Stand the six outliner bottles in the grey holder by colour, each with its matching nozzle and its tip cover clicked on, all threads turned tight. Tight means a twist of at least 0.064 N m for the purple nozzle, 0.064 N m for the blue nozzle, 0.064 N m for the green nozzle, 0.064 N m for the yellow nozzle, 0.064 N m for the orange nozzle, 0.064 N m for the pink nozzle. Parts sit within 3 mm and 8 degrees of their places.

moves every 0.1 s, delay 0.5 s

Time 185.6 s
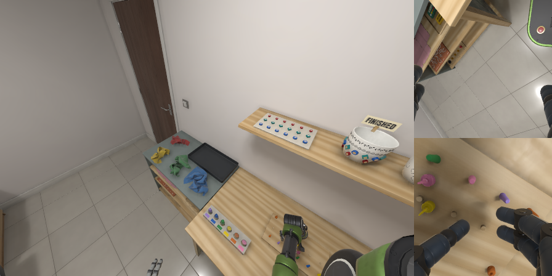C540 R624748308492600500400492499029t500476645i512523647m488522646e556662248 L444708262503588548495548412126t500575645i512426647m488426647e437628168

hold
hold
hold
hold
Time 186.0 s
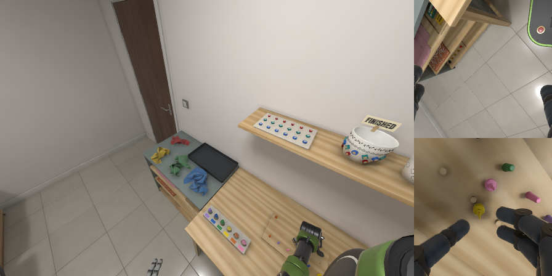C540 R636750305494600499402494481029t500476645i512523647m488522646e560662250 L444708262503588548495548412126t500575645i512426647m488426647e437628168

hold
R499500501
hold
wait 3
R499507500t500504500i500495500m500496500
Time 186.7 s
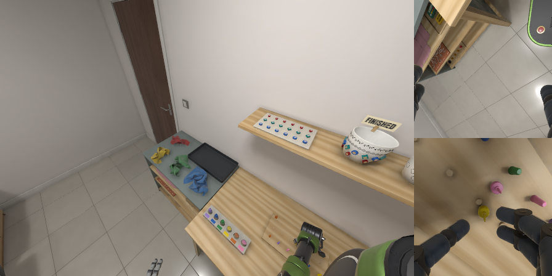C540 R638750305496600499402495480029t500476645i512523647m488522646e561662251 L444708262503588548495548412126t500575645i512426647m488426647e437628168

R499514500
R498520501
R498522501t500502499i500497499
R499519500t500501501i500499500
R500515500t500503499i500496499m500497499
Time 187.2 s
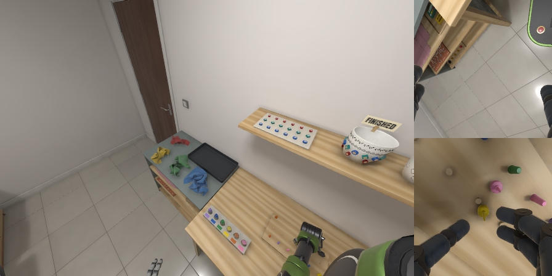C540 R638750305496600499402495480029t500477645i512523647m488522646e561662251 L444708262503588548495548412126t500575645i512426647m488426647e437628168

R500512500t500508498i500493498m500494498
R499510499t500500501i500501500m500500501
R499507500i500503501m500502501
Rt500494502
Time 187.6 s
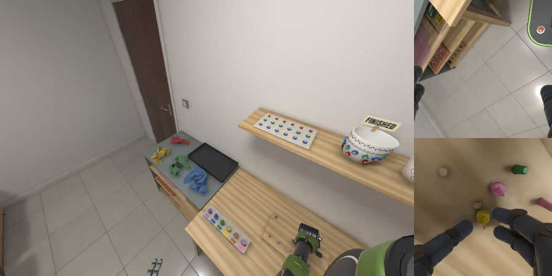C540 R637756305495600499402495480021t500481644i512518646m488519646e563661252 L444708262503588548495548412126t500575645i512426647m488426647e437628168

Rt500493503
R499505499500500501500t500492503
Rt500492503i500502501
Rt500491503
